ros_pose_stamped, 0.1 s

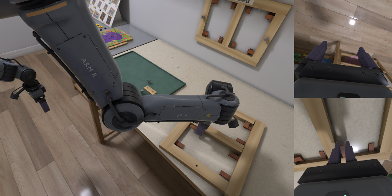R 408 -479 836, 0 0 -100, -100 -4 0, 18. L 61 269 694, 0 0 -100, 0 100 0, 94. Base. Camera -62 -555 1395, 57 44 -69, 66 -75 6
right_pose: {position: {x: 0.4078, y: -0.4788, z: 0.8360}, orientation: {x: 0.721, y: -0.693, z: 0.000, w: 0.002}}
right_gripper: {position: 0.0177}
left_pose: {position: {x: 0.0606, y: 0.2694, z: 0.6941}, orientation: {x: 0.000, y: 1.000, z: 0.000, w: 0.000}}
left_gripper: {position: 0.0940}
base: {forward: 0.0000, left: 0.0000, turn_left: 0.000}

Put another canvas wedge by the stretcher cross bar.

right_pose: {position: {x: 0.4079, y: -0.4789, z: 0.8351}, orientation: {x: 0.720, y: -0.694, z: 0.000, w: 0.002}}
right_gripper: {position: 0.0168}
left_pose: {position: {x: 0.0607, y: 0.2694, z: 0.6941}, orientation: {x: 0.000, y: 1.000, z: 0.000, w: 0.000}}
base: {forward: 0.0002, left: 0.0000, turn_left: 0.000}
